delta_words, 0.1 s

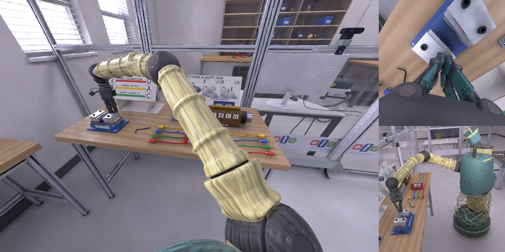R -491 369 731, -1 100 0, -35 0 94, 7. Base. Head -42 34. Camera 481, 0 56 83, 100 0 0

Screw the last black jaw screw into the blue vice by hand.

R up 1 cw 22 close 7 B500500500
